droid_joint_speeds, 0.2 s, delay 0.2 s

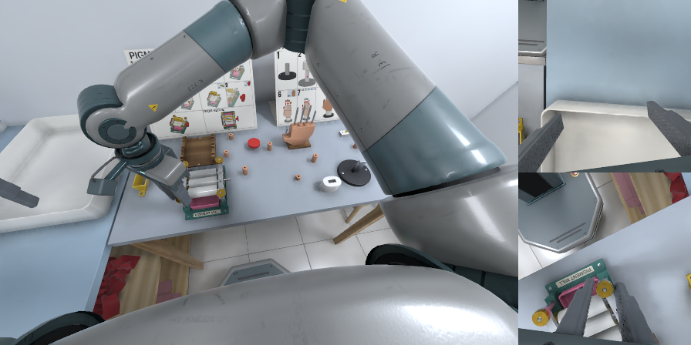R joints 109 -7 -99 110 -76 73 -31, 372 157 81, 0 0 -100, 58 81 0, 33. L joints 109 93 -90 124 -79 106 -136, 373 526 146, 0 -1 -100, -20 98 -1, 128. Torso joints 605. Camera 125 -10 499, 56 -11 -82, -19 -98 0

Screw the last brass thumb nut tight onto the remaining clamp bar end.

[-0.14, 0.01, 0.11, 0.01, -0.09, 0.15, -2.10, 0.74, 0.00, 0.00, 0.00, 0.00, 0.00, -0.01, 0.00, 0.00, 0.003]
